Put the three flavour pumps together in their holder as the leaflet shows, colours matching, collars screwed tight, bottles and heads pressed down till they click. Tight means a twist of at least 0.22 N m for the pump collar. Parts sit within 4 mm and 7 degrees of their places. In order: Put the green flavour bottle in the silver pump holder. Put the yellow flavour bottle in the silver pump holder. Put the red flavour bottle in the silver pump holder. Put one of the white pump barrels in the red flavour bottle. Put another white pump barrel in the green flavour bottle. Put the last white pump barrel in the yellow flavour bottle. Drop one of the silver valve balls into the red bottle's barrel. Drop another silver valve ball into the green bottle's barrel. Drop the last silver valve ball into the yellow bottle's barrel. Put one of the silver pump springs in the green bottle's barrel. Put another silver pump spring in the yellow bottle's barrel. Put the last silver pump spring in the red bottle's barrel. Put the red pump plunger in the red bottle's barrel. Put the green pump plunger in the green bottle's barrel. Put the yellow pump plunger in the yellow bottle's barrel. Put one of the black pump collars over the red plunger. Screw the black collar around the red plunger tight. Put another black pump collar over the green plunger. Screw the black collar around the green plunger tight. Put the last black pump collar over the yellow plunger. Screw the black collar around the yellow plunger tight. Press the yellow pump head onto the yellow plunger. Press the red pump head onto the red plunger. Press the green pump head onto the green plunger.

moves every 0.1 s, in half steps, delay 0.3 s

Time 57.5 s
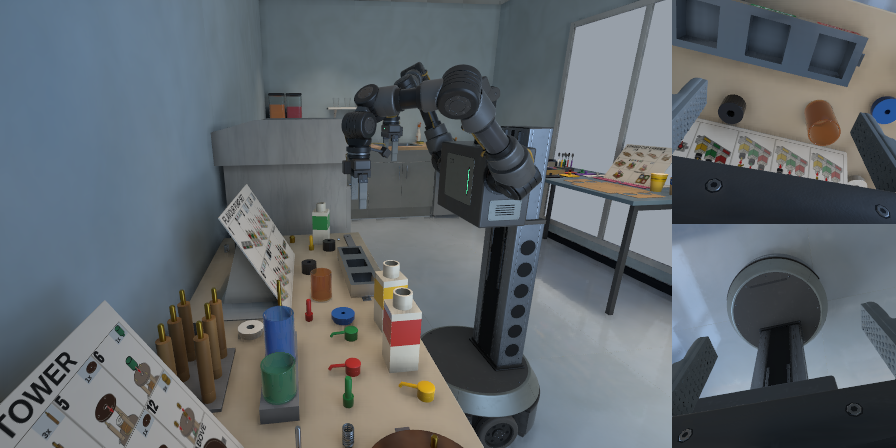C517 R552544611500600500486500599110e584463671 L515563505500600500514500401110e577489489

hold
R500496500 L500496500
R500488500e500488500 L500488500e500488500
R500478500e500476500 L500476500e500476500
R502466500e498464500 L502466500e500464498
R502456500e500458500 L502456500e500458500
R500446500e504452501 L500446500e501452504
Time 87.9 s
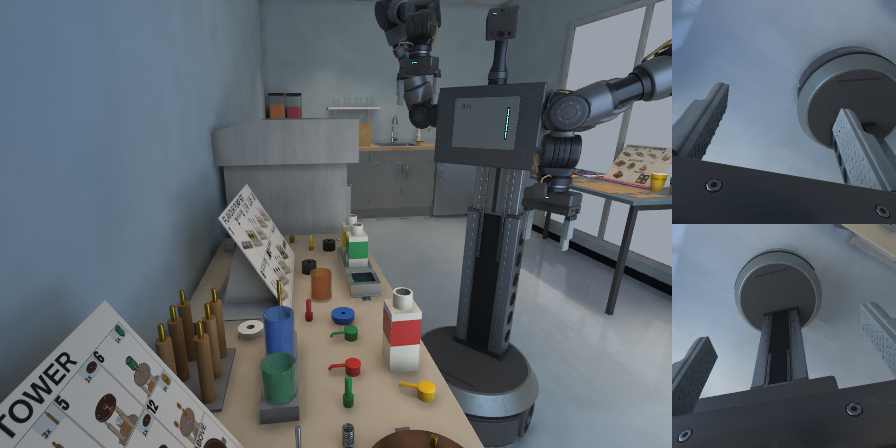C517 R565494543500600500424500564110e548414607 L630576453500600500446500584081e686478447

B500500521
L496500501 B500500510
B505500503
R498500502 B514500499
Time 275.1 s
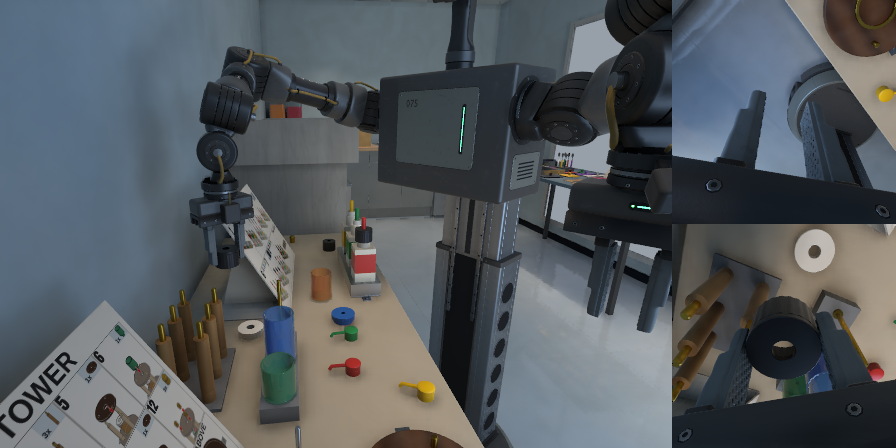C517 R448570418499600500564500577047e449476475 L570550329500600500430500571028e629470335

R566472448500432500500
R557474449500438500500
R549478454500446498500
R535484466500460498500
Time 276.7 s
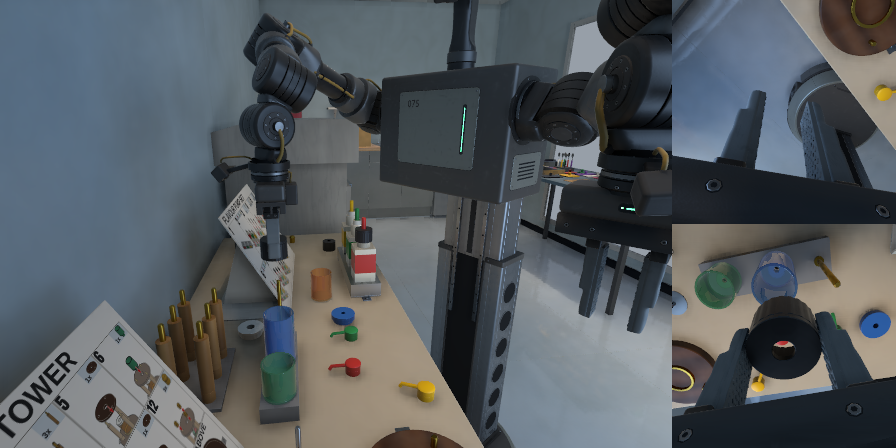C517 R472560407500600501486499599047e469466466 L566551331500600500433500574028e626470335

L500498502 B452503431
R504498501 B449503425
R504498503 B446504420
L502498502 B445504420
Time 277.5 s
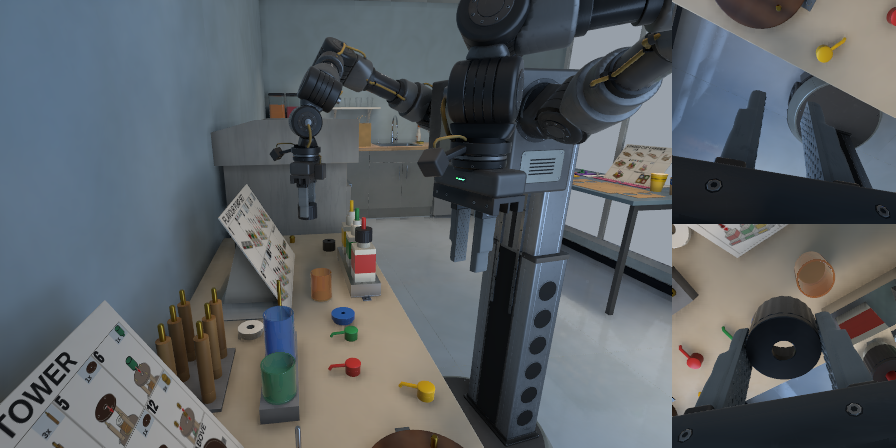C517 R486560475500600500526500596047e506466530 L542550368500600499468501595028e598469348

R498500498 B459503442
B466502451
L498502498 B473501461
R496502497 L499502496 B480501474
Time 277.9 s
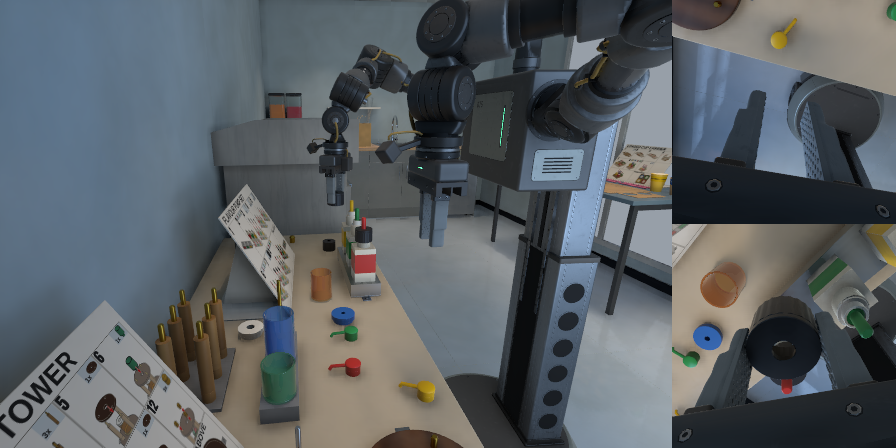C517 R503560505500600500545500589047e533466555 L537550389500600499488501599028e587469358

B490501485
R497502494 L499502496
hold
hold
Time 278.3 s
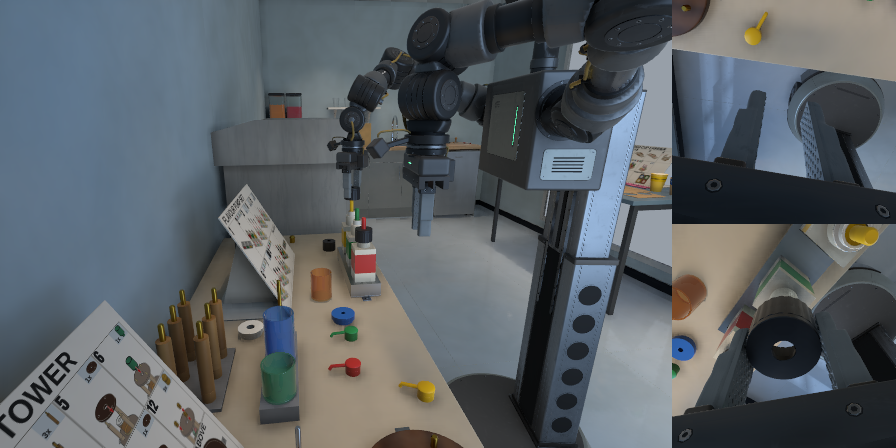C517 R513560517500600500553500585047e547466564 L537550398500600499496501600028e584469363

hold
hold
R504496503
hold
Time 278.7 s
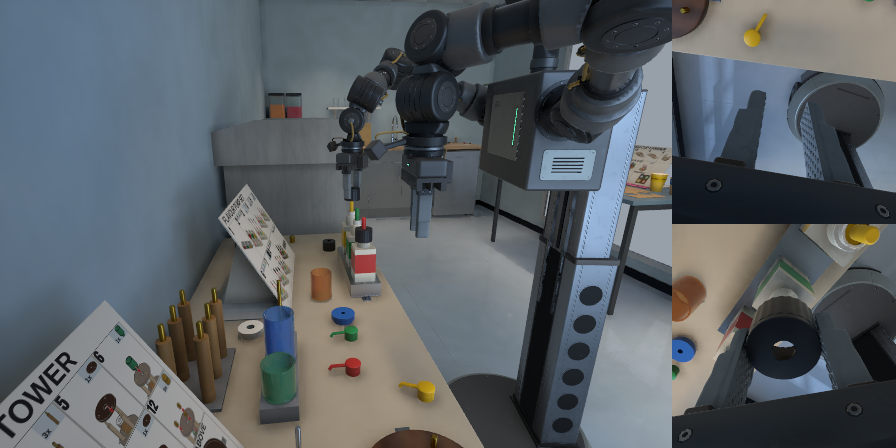C517 R511560516500600500553500585047e546467563 L535550398500600500496500600028e584470363

hold
hold
hold
R505506495 B500500500
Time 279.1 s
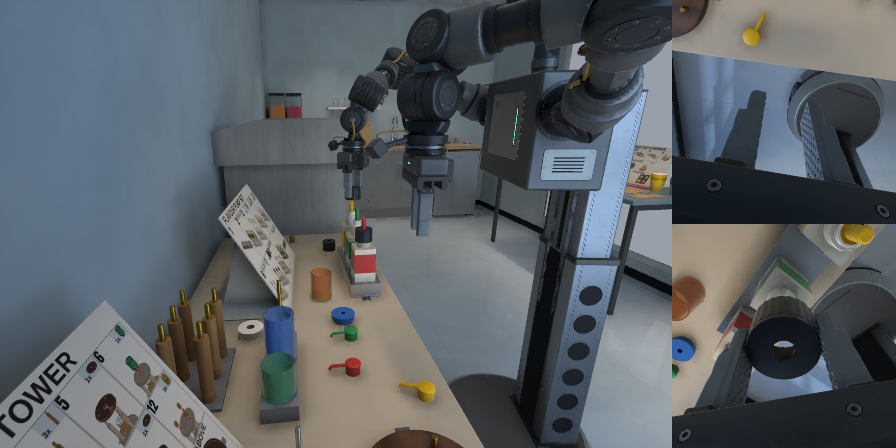C517 R512560516500600500553500585047e546466563 L536550398500600500496500600028e584470363

R508512489500498500500
R506516485500496500500
R504514486
hold
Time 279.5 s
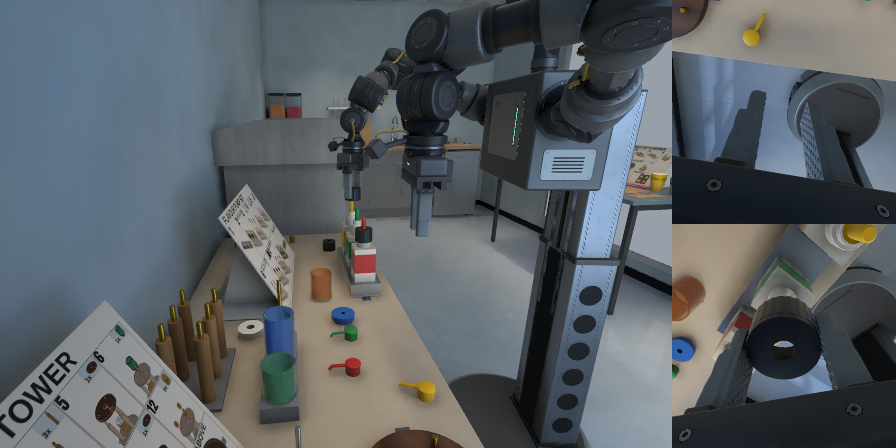C517 R513561515500600500552500585047e546467562 L536550398500600500496500600028e583470363

R502502498
hold
hold
R508514497500492500500
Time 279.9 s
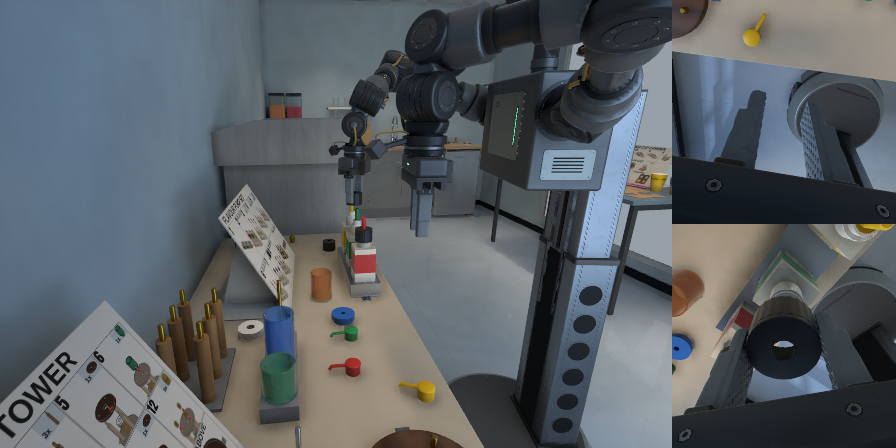C517 R513563513500600500551500586047e546468561 L536550398500600500496500600028e584470363

R513532492500484500500
R513550494500482500500
R506556497500482500500
R502554500
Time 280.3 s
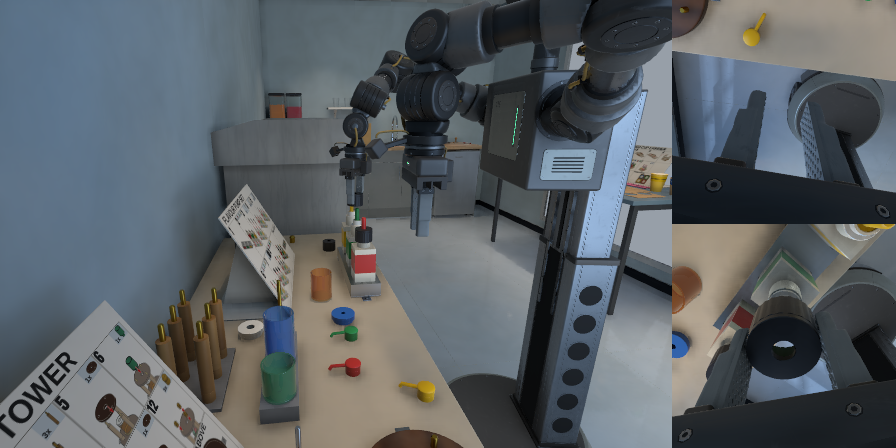C517 R514566513500600500547500588047e545470561 L536550398500600500496500600028e584470363

R500542502
R500524502
hold
hold
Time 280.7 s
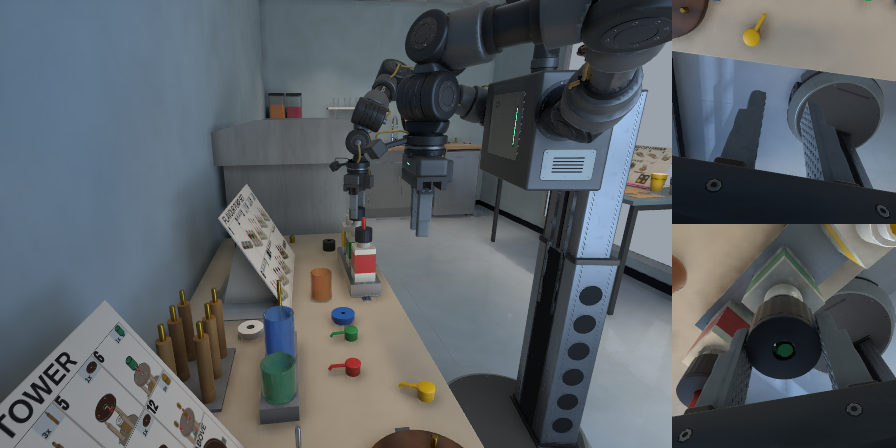C517 R515577512500600500539500592047e544477559 L536550398500600500496500600028e584470363

hold
hold
R498506500
R498512500
R500516500
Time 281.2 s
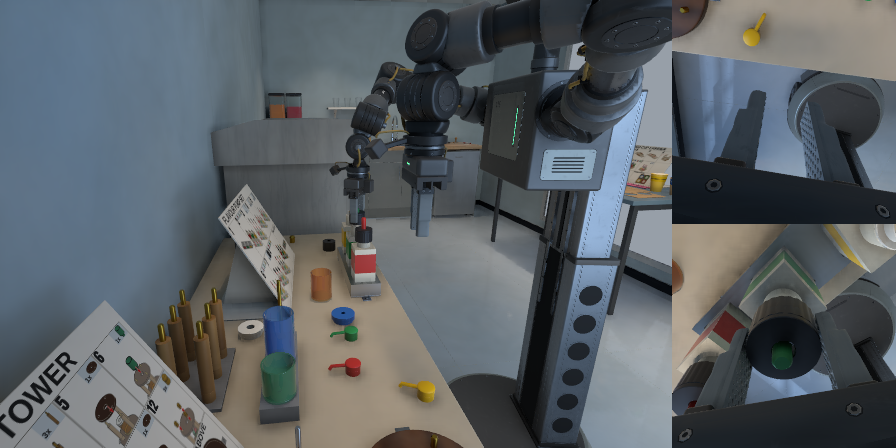C517 R515578512500600500539500592047e544477559 L536550398500600500496500600028e584470363

R500516500
R500518500
hold
hold
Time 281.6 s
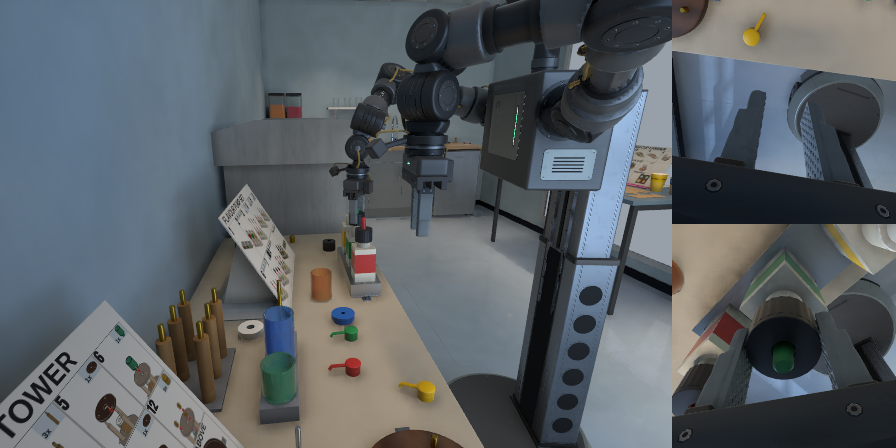C517 R515578512500600500540500592047e543478559 L536550398500600500496500600028e583470363

hold
R504498499
R504482499
R502458498500498500500
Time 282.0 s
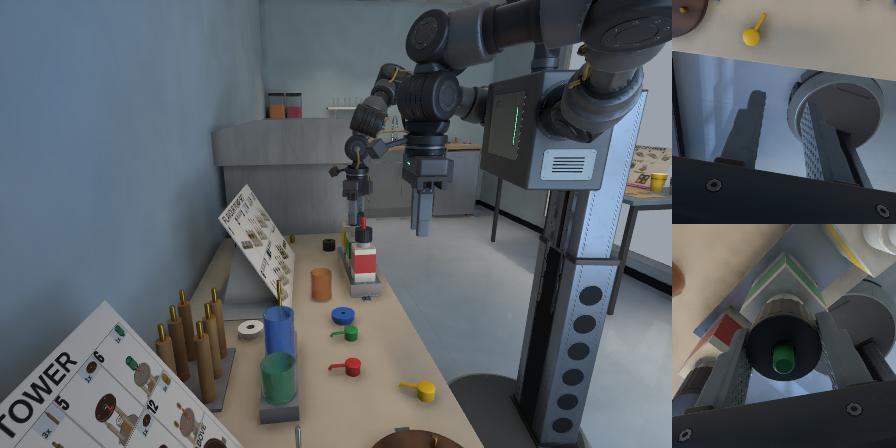C517 R514579513500600500540501592047e543478559 L536550398500600500496500600028e583470363

R502444500
R500440502
R497446504
R491460505
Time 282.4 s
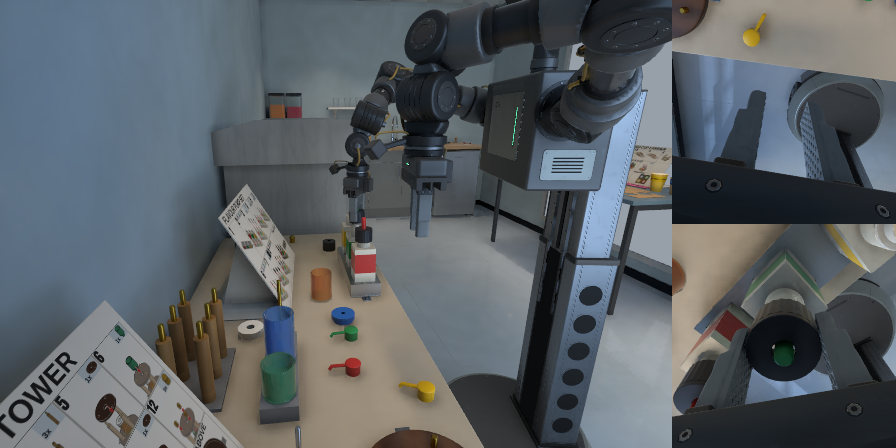C517 R515574512500600500539500592047e544473560 L536550398500600500496500600028e584470363

R487476506
R491490505
hold
R500498500
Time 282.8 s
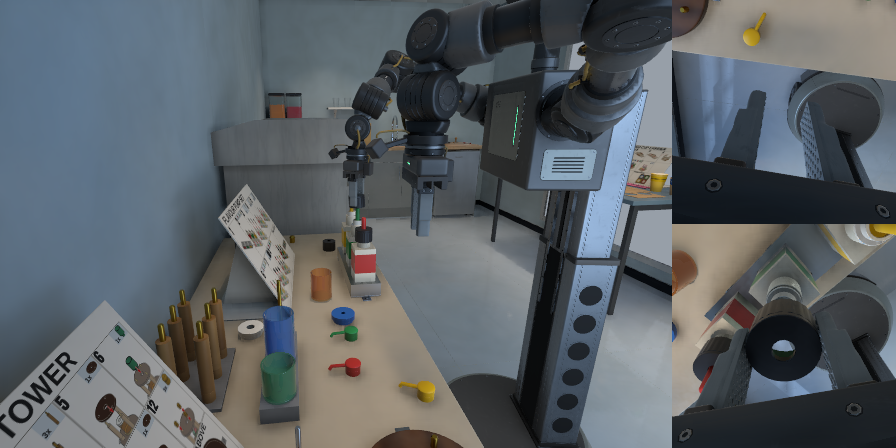C517 R514564513500600500539500592047e546468561 L536550398500600500496500600028e584470363

hold
hold
R500500500501500504500
R502500500503500508500
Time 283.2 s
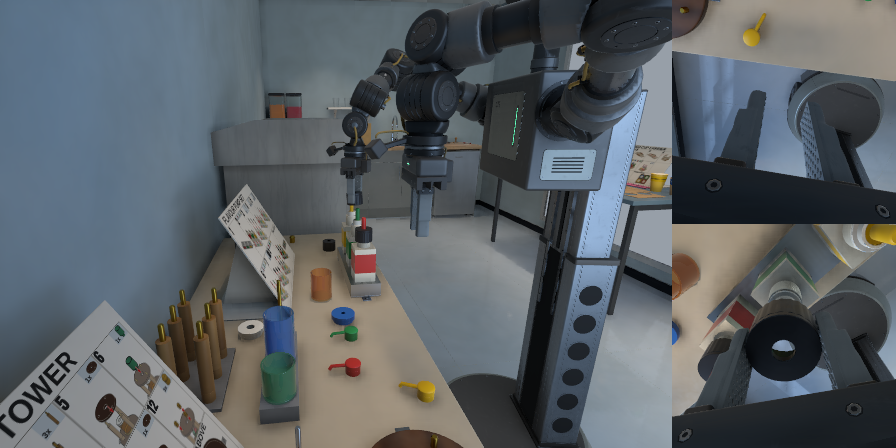C517 R513563513500600500539500592047e546468561 L536550398500600500496500600028e584470363

R502498500505500509500
R502498500503500508500
hold
hold
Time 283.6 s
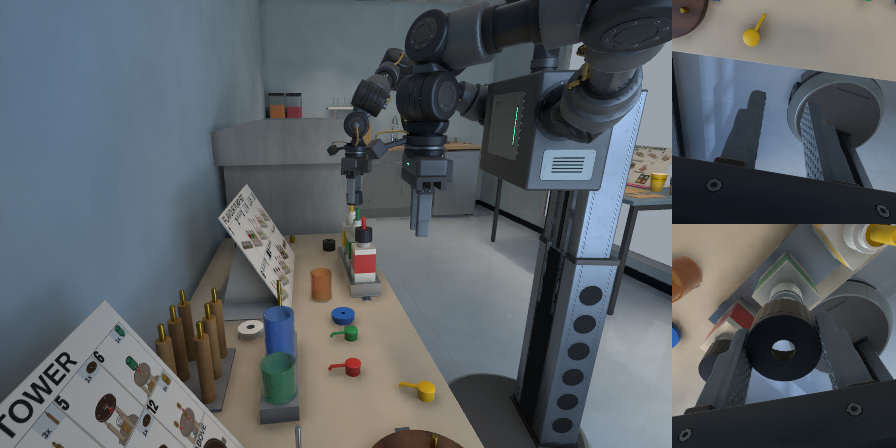C517 R513563513496600501539500592047e547467560 L536550398500600500496500600028e584470363

hold
R506518497
R513536496502500500500
R511552495
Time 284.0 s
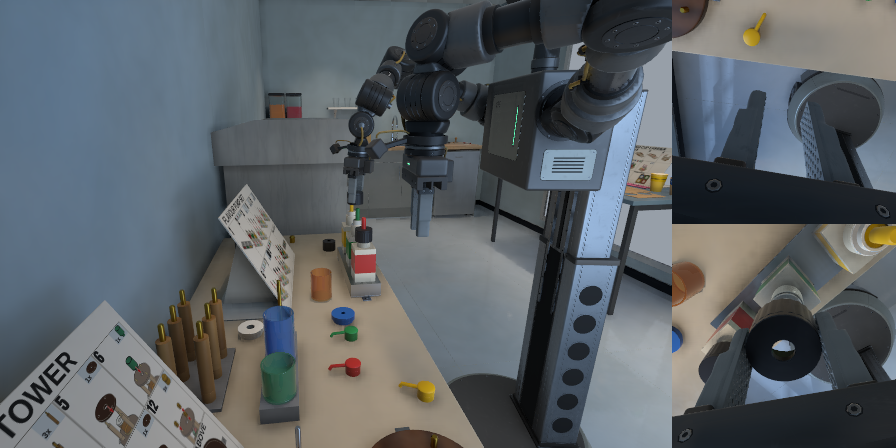C517 R513563513493600502539501592047e547466560 L536550398500600500496500600028e584470363

R504556499
R502552500
R500540502
R500520500
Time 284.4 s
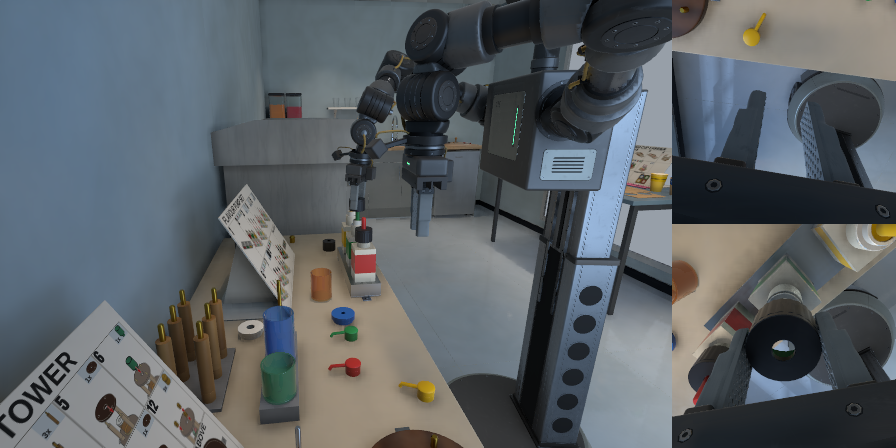C517 R515570512493600503539500592047e545472558 L536550398500600500496500600028e584470363

hold
hold
hold
R500506502
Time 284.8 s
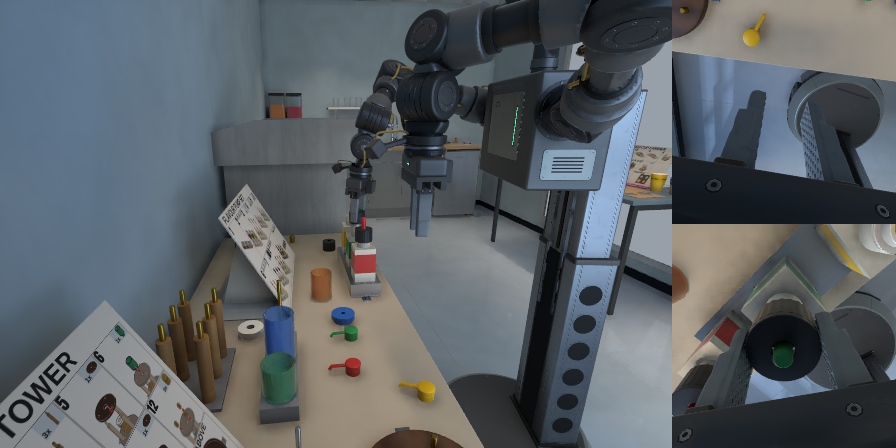C517 R515578512493600503539500592047e544476558 L536550398500600500496500600028e584470363

R498514502
R500516500
R500512500
hold
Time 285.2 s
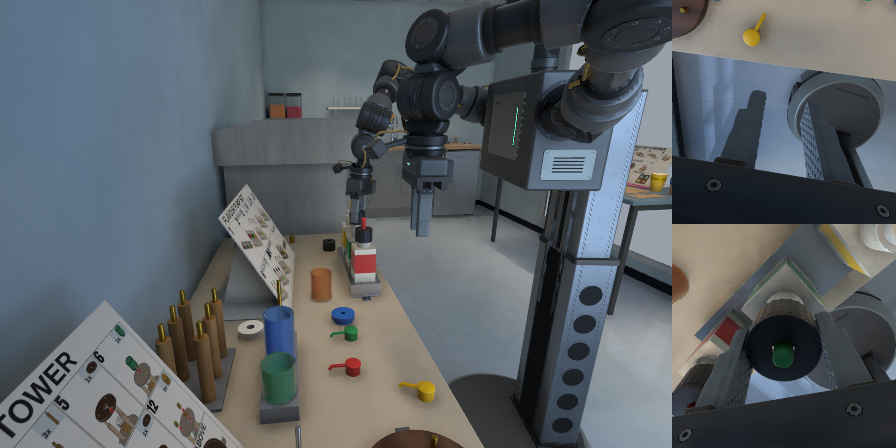C517 R515578512493600503539500592047e544477558 L536550398500600500496500600028e584470363

R500502500
hold
hold
R500502500500500500510
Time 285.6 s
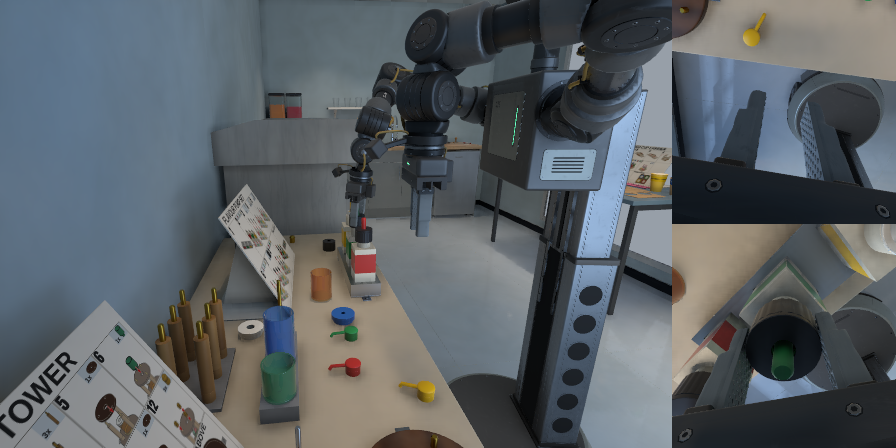C517 R515580512493600503539500592047e544478557 L536550398500600500496500600028e584470363

R500502500500500500509
hold
hold
hold
hold
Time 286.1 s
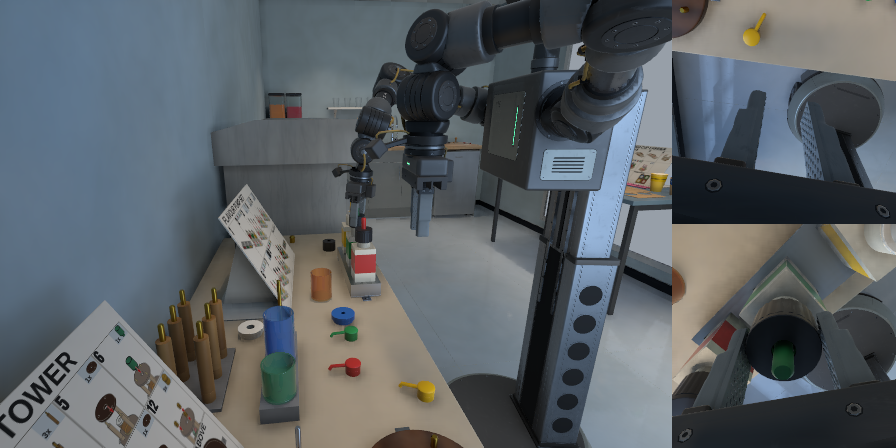C517 R515580512493600503539500592056e544478557 L536550398500600500496500600028e584470363

R502498500498504498500
R502498500497510494500
R502500500495512489500
R500500502495512491500
R500498500497508494500
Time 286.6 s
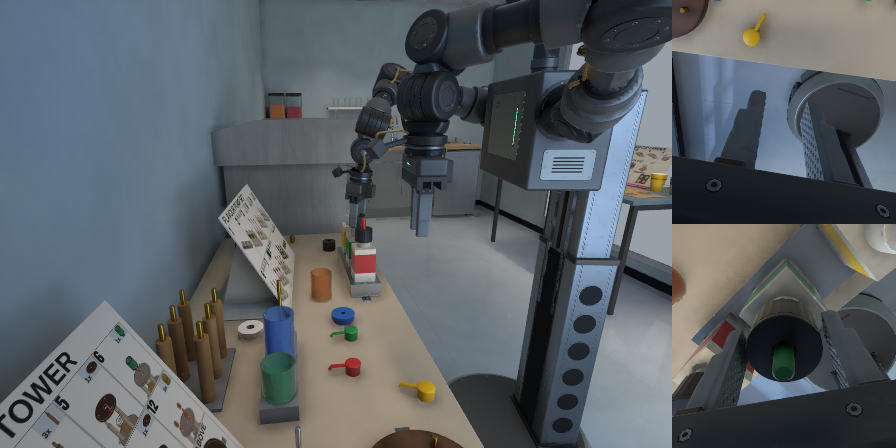C517 R515580512494600503540500591056e543479558 L536550398500600500496500600028e584470363

R500498500
hold
hold
R500500500500500500483
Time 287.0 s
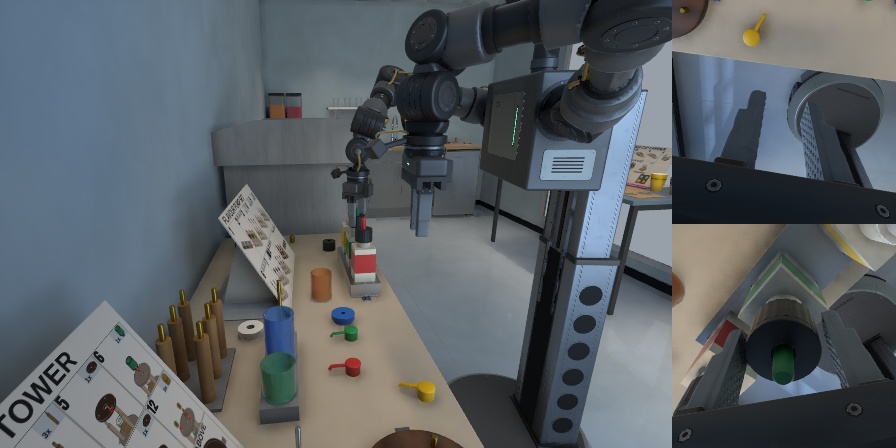C517 R515580512500600500547500588056e543480559 L536550398500600500496500600028e584470363

hold
hold
hold
hold
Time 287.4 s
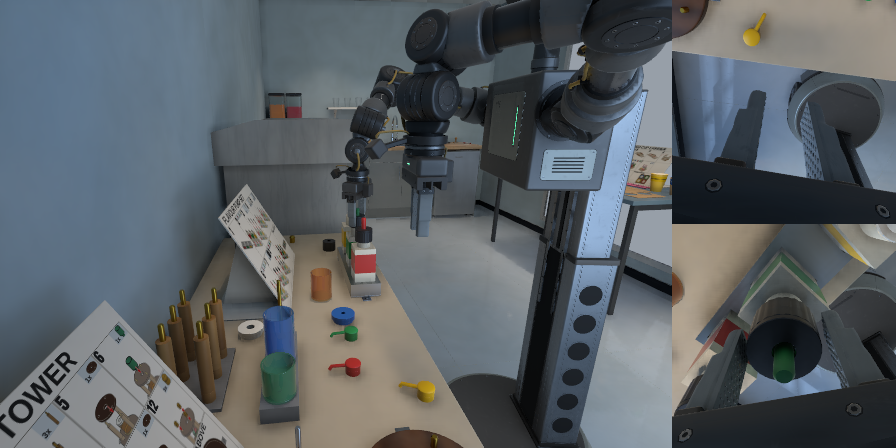C517 R515580512500600500547500588047e543480559 L536550398500600500496500600028e584470363

R502500500500500500492
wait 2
R500502500500548500500
R500502500500594500500
R500502500500618500500
R500504500500620500500
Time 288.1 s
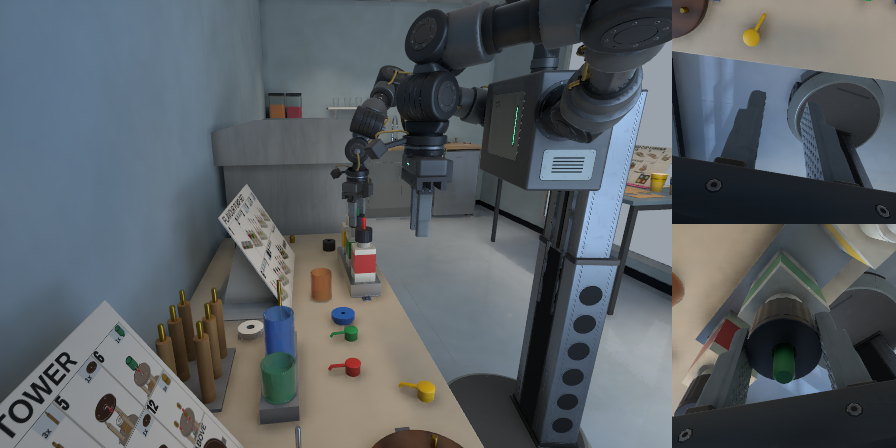C517 R515580512500600500549500587046e543481559 L536550398500600500496500600028e584470363

R500504500500620502500
R500502500500620500500
R500502500500620500500e498516502
R500502500500620500500e499504504
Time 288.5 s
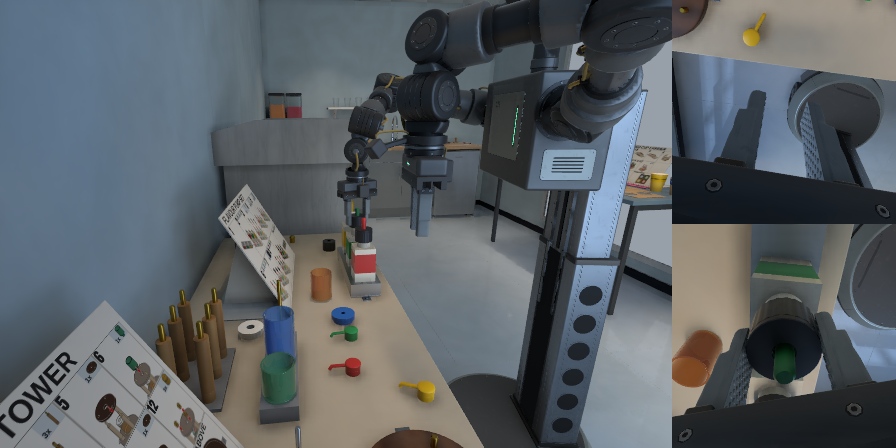C517 R515580512500600500597500524046e541487562 L536550398500600500496500600028e584470363

R500502500500618500500e500500500
R500502500500618500500e500500502
R500502500500618500500e500502502
R500502500500620500500e500500498
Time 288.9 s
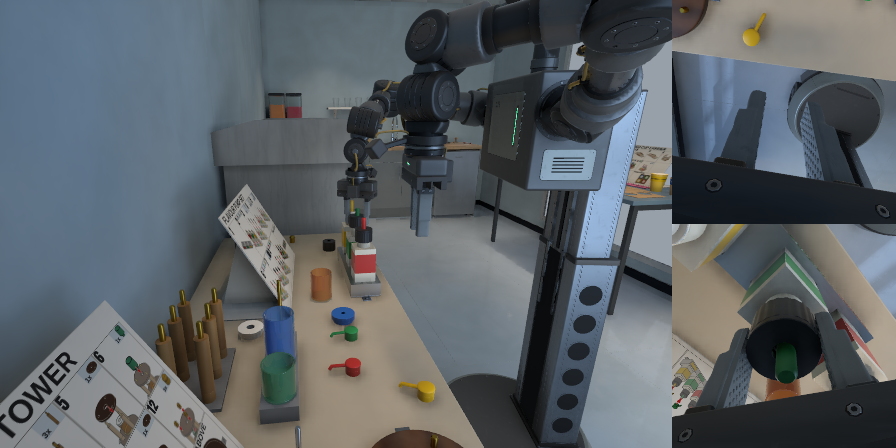C517 R515580512500600500582500443046e541489563 L536550398500600500496500600028e584470363

R500502500502620500500
R500502500502618500500e500502500
R500502500500618500500e500500500
R500502500500618500500e500498498
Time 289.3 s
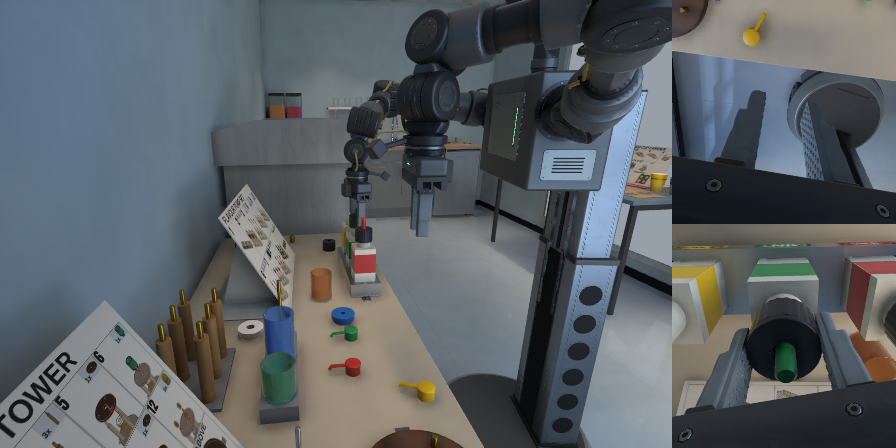C517 R515581512500600500512500401046e541489563 L536550398500600500496500600028e584470363

R500502500500620500500e500498500
R500502500500620500500
R500502500500618500500e500500498
R500502500500618500500e501496494
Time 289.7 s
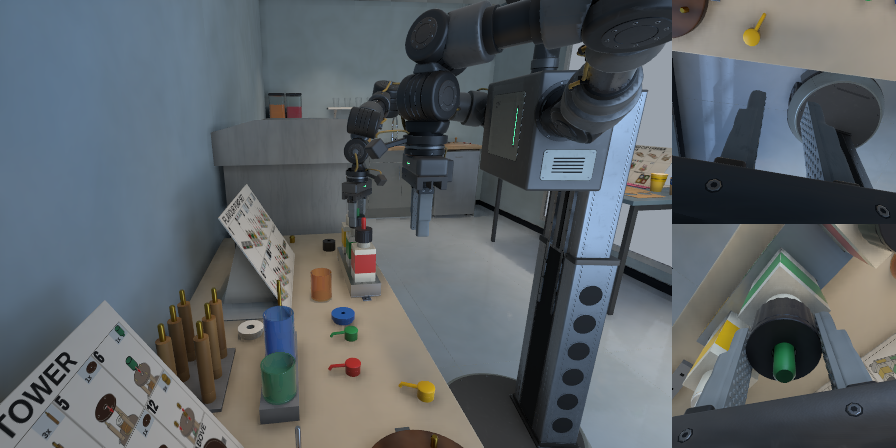C517 R515581512500600500434500425046e541489563 L536550398500600500496500600028e584470363

R502502500500618500500e500498498
R502502500500620500500e500500500
R500502500500618500500e500502500
R502502500500620500500e500502498
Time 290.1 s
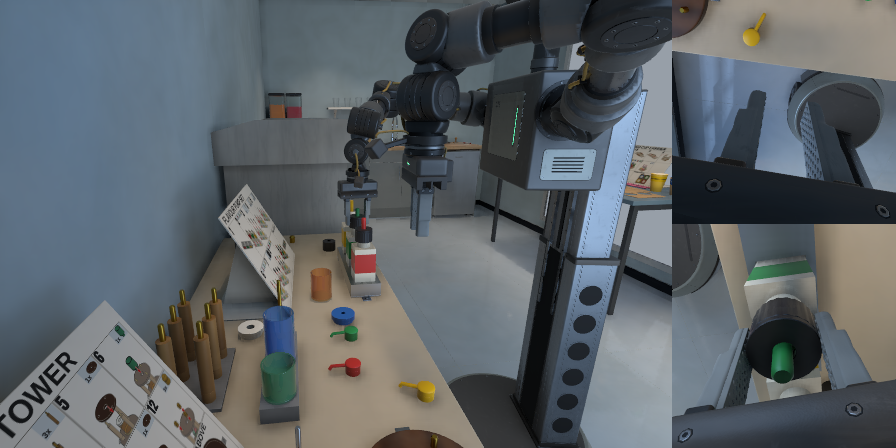C517 R515581512500600500400500499046e541489563 L536550398500600500496500600028e583469363

R502502500500618500500
R500502500500610500500e500504502
R502502500500570500500
R502502500500528500500
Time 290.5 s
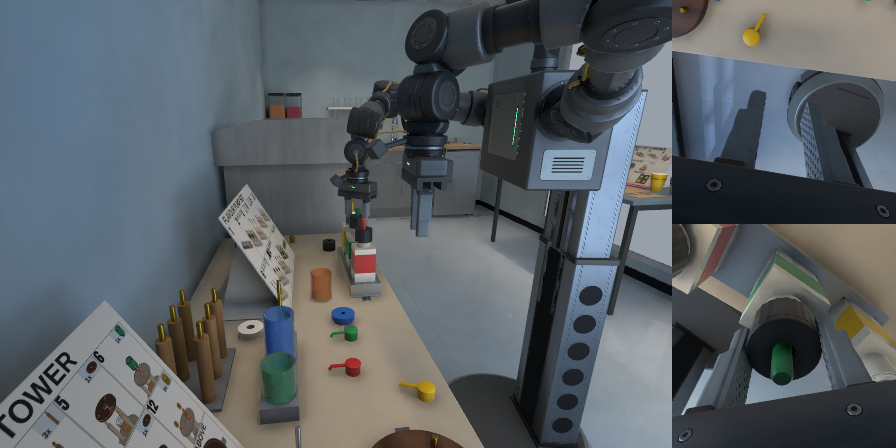C517 R515581512500600500433500574046e541490563 L536550398500600500496500600028e584470363

hold
hold
R502502500500500500510
R502500500500492500500
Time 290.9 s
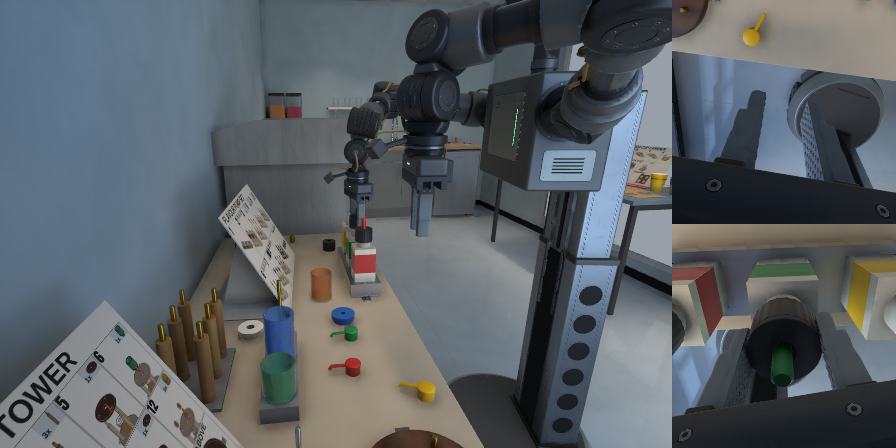C517 R515581512500600500470500595046e541490563 L536550398500600500496500600028e584470363

R500500500500454500500e503482496
R500498502500414500500
R500498500500392500500
R500500500500388500500
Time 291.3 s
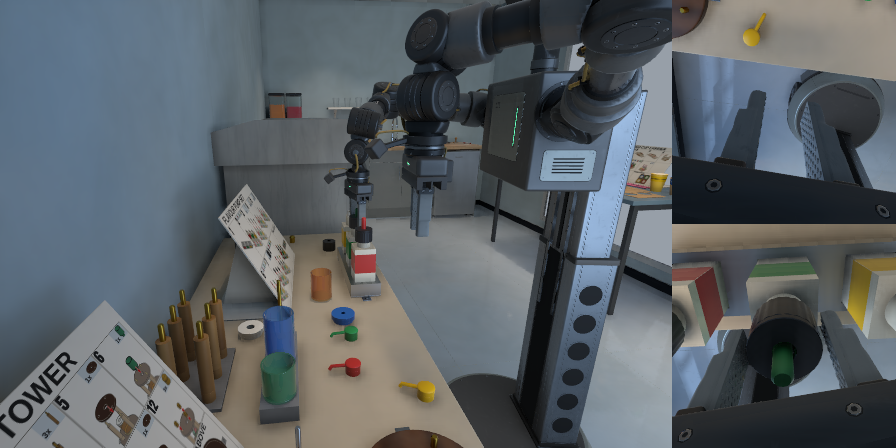C517 R515581512500600500465500594056e541489563 L536550398500600500496500600028e584470363

R500500500500386500500e506470485
R500500500500386500500
R500498500500386500500
R500498502500388500500
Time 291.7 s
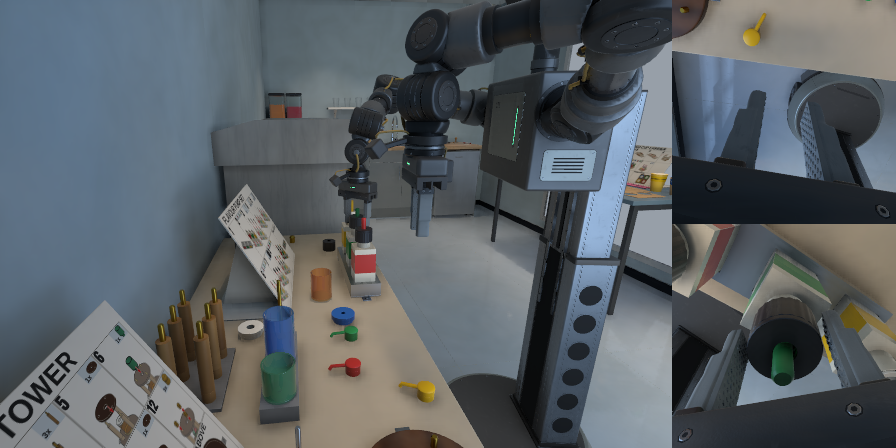C517 R515581512500600500410500544056e542483560 L536550398500600500496500600028e584470363

R502498502500386500500e505482493
R500500500500386500500e502494498
R500500500500386500500e500502502
R500500500500388500500e500500500
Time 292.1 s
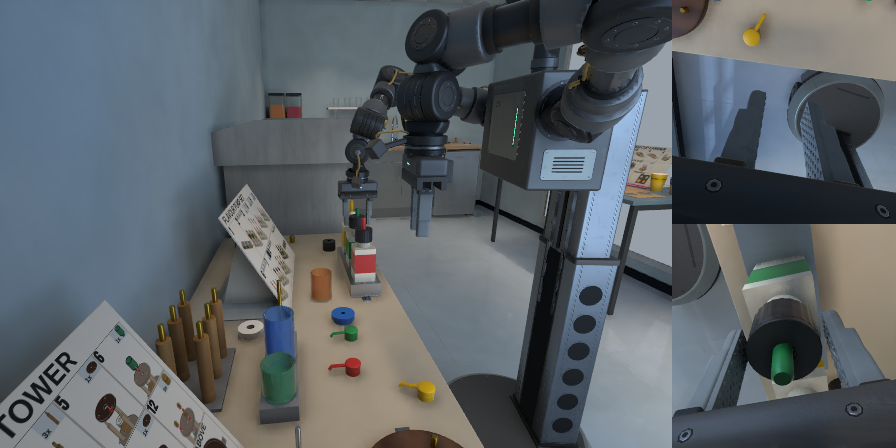C517 R515581512500600500406500466056e543478558 L536550398500600500496500600028e584470363

R500500500500388500500e500500500
R500500500500386500500e498506500
R500500500500386500500
R500500502500388500500e500498500
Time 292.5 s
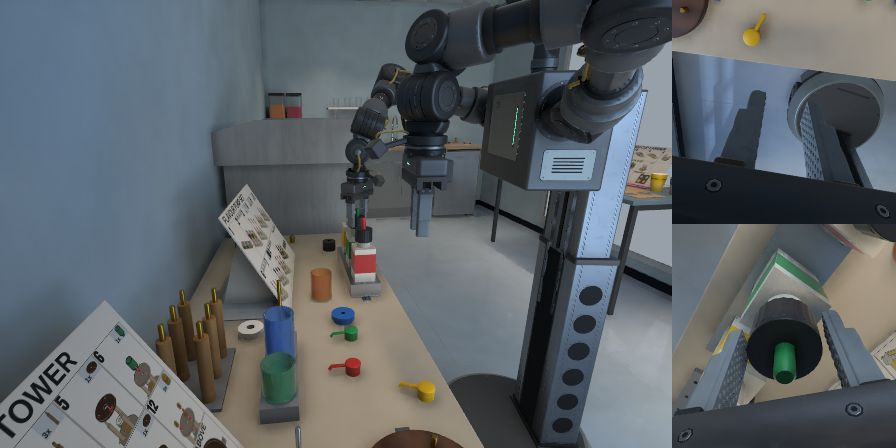C517 R515581512500600500460500408056e543478558 L536550398500600500496500600028e584470363

R500500500500386500500e499502504
R502500500500388500500e500502502
R500500500500388500500e500500500
R500498500500388500500e500500502
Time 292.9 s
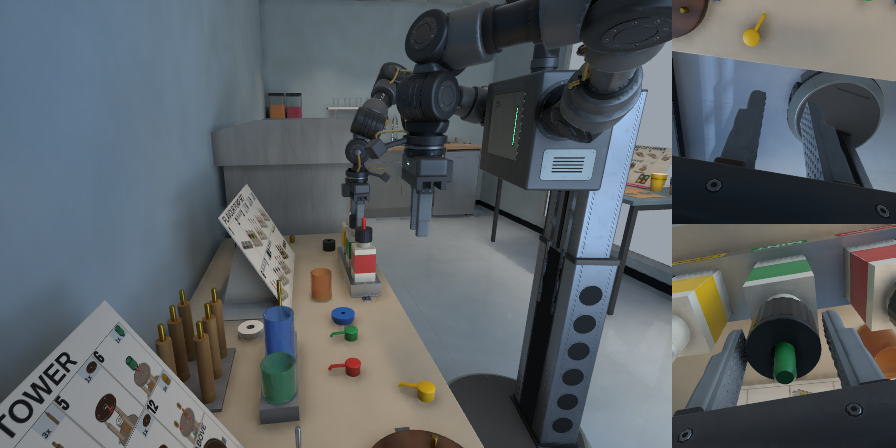C517 R515581512500600500539500408056e543479558 L536550398500600500496500600028e583470363

R500500500500386500500e500498500
R500500502500394500482e500502502
R500500500500432500500
R500500500500472500500
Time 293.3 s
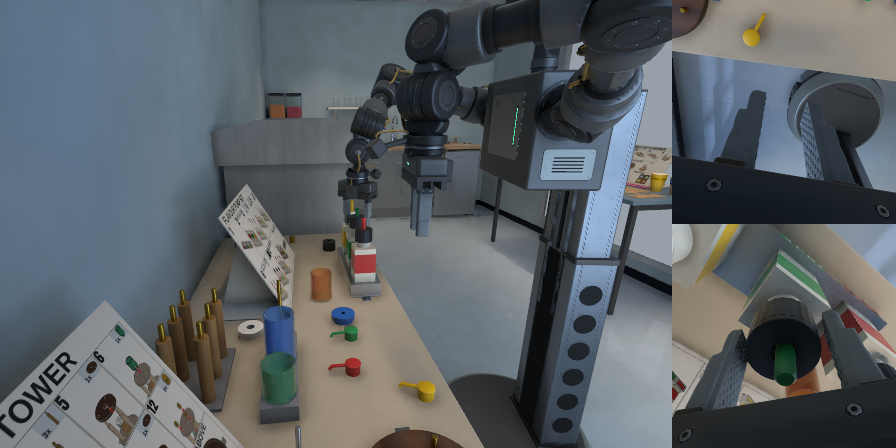C517 R515581512500600500593500464056e543479558 L536550398500600500496500600028e584470363

hold
hold
hold
R502500500500508500500
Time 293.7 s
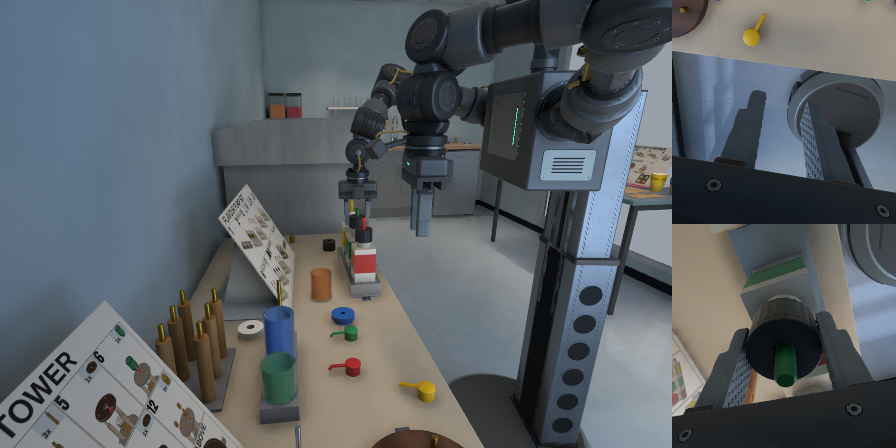C517 R515581512500600500600500505047e543479558 L536550398500600500496500600028e584470363

R502500500500548500500
R500502500500590500500
R500502500500612500500
R502502500500616500500
